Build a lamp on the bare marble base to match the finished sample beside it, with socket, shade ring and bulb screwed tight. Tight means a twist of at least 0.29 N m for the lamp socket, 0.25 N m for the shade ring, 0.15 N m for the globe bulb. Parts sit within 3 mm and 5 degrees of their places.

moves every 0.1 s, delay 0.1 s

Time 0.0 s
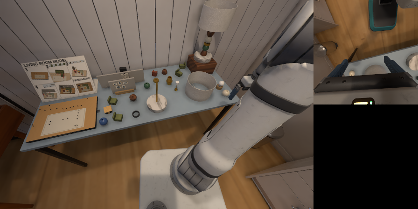C554 R609623350500600499400500493110e554522289

hold
B503500505
B511500516
B522501534
R499501503 B533501553
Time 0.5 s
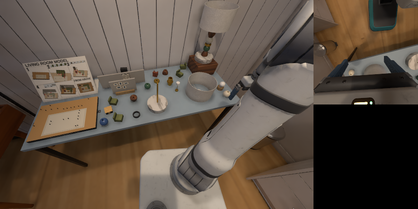C554 R609623350500600500400500493110e554522288

B541502569
R499500501 B546503583
B547503590
B544504591
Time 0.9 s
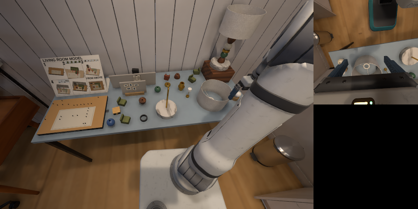C554 R608623350500600499400500493110e554522286

R500500500 B539505583
B530506566
B519508542
R500499498
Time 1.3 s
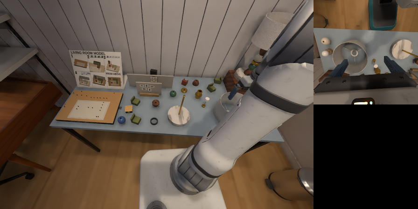C554 R608624350500600499400500493110e554522287

R502499496
hold
hold
hold
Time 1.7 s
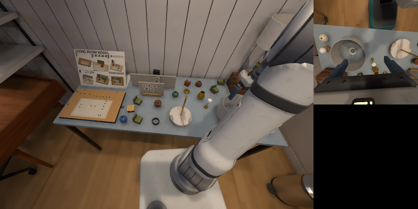C554 R609623350500600499400500493110e554522289

hold
hold
hold
R500503507500503500472 B500500500
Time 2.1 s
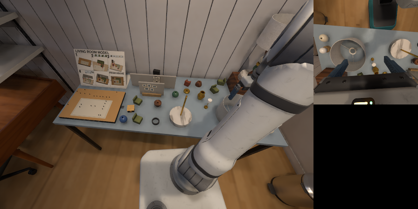C554 R609623350500600499400500493110e554522289

R499507516500507500500
R499513529500514500500
R498519541500521500500
R498524551500529500500
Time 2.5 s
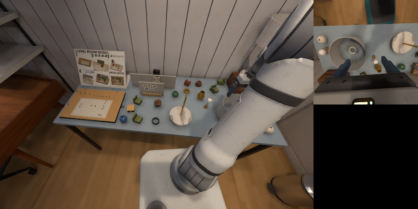C554 R608627358500600499400500507090e556523294

R498526556500535501500
R497527559497539502500
R496528560495542504500
R495528559493543508500
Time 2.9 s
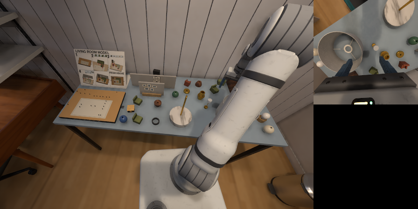C554 R607638381497600496416500554082e564532312

R494526557492543511500
R494525556492543514500
R493525557494543516500
R493525559497543517500
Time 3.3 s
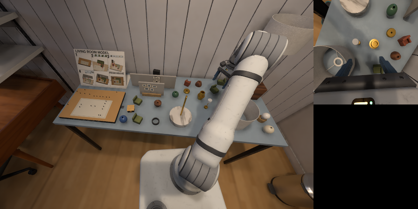C554 R604648404478597491463500593082e573551333

R494525561499542517500
R495526562501541515500
R496527562503538512500
R497527556504533508500
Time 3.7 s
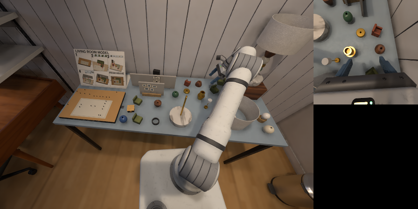C554 R601659429457590508521501598082e581574346

R497526547503527505500
R497525535502521503500
R497522524502515501500
R498517513502508500500
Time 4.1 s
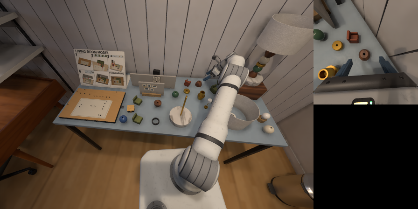C554 R599670446457587525553502585082e582590353

R498511506
R500506501
R500502500
hold
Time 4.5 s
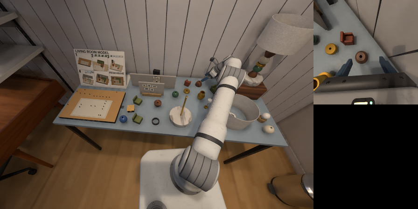C554 R599675449459587528557500582082e582593354

hold
R497505498
R492511497
R488519496
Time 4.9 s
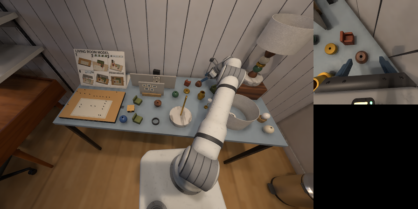C554 R598676448459587529557500582082e581593354

R487524497
R489526498
R491524500
R494519501
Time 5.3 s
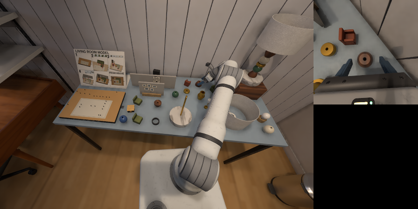C554 R593686447459586529557500582082e580594355

R495515501500500500465
R497510502
R498507502
hold
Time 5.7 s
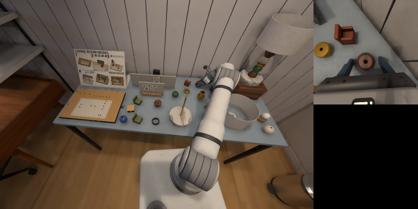C554 R591691448459587528557500582071e579597357

hold
hold
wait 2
R501492499
R502482497
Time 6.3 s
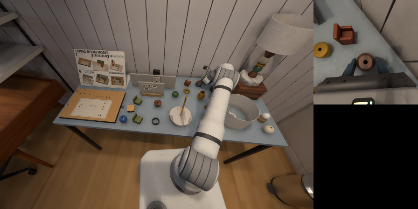C554 R591692448459587529557500582056e579598357

R500468491
R496459483
R487454472500499500500
R479455461499498500500
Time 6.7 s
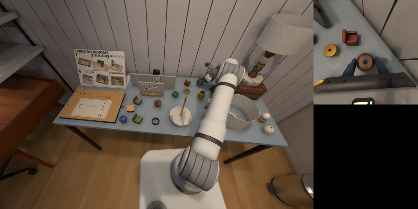C554 R591681445459586529557500582056e578587354

R473459455499497500500
R469463452499496500500
R468466451499496500500
R467466450499495500500
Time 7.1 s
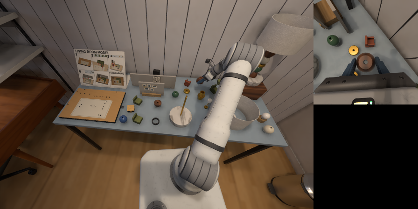C554 R581664428458587528554499584056e572561342

R467466450499495500500
R468467450499495500500
R468467450499496501500
R467467450500495501500
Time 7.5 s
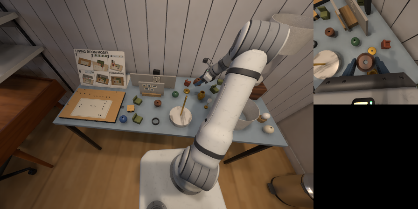C554 R568650407457587525549499587056e563541327

R467467450500495501500
R467467450499495500500
R468467451499496500500
R469468452499496500500
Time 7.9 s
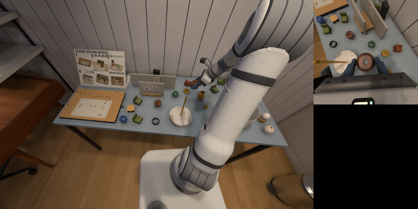C554 R556637387455587523544499590056e553527307

R471472455
R473478460499497501500
R478488467
R484498475499498500500
